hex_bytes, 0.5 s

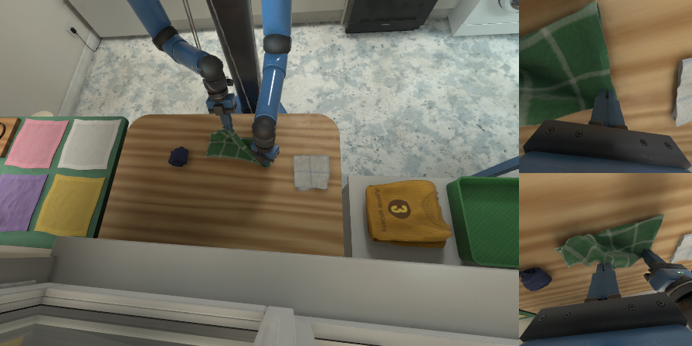R -211 769 452, 4 91 -41, 99 -8 -7, 2. L -80 874 341, -7 99 -12, 87 0 -49, 4. Base. Camera 1028, -11 94 32, 99 12 0

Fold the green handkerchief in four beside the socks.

8ED865794878720875FDA800800800800800800EC1800800800
